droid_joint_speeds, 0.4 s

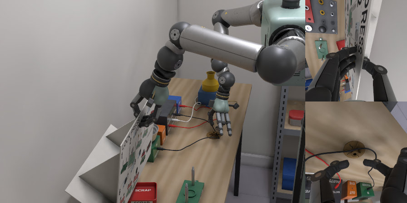R joints 69 52 -123 130 -34 -45 26, 313 -157 44, 21 20 -96, -47 88 8, 31, tips 0 -25 129, 23 103 129, 0 24 131, -23 103 129. L joints 139 73 -126 111 -74 4 -61, 550 420 399, 41 -5 -91, 90 -11 42, 0, tips 0 9 144, 23 -7 146, 0 -7 146, -23 -7 146. Torso joints 849. Base. Camera 336 1607 1056, 13 -89 -44, -99 -13 -4

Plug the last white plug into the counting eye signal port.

[-0.12, -0.16, -0.07, -0.25, 0.15, 0.02, -0.20, 0.75, 0.000, 0.000, 0.000, 0.000, 0.000, 0.000, 0.000, 0.000, 0.000, 0.000, 0.000, 0.000, 0.01, 0.00, 0.00, 0.00, -0.01, 0.01, 0.00, 1.00, 0.000, 0.000, 0.000, 0.000, 0.000, 0.000, 0.000, 0.000, 0.000, 0.000, 0.000, 0.000, -0.003, 0.000, 0.000, 0.000]
